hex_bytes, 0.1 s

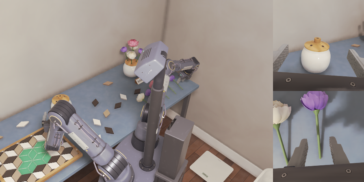R 415 1261 1723, -23 93 29, 80 0 61, 40. L -388 1128 1164, -14 0 99, 99 0 14, 110. Base. Camera 1322, 4 63 78, 100 -6 0

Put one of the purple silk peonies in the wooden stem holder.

7FC803805800800800A3E800800800800800800000800800800
